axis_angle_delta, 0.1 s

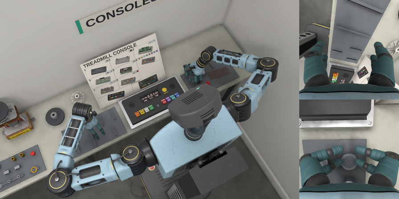R 426 -266 18, 0 41 -91, 100 0 0, 20, tips 19 -18 109, 19 19 109, -19 22 112, -19 -22 112. L 367 343 130, 0 0 -100, 96 28 0, 112, tips 19 66 131, 19 -66 131, -19 -66 131, -19 66 131. Base. Camera -118 263 1435, 34 -17 -92, -45 -89 0

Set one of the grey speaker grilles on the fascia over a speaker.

right position: 0.0 0.0 2.6; rotation: 0.91 -0.39 -0.13 0.1; gripper: 2.1; thumb: 0.0 0.0 0.0; index: 0.0 0.0 0.0; middle: 0.0 -1.1 -0.7; ring: 0.0 1.2 -0.7
left position: 0.0 0.0 0.0; thumb: 0.0 0.0 0.0; index: 0.0 0.0 0.0; middle: 0.0 0.0 0.0; ring: 0.0 -0.1 0.1
base: 0.0 0.0 0.0
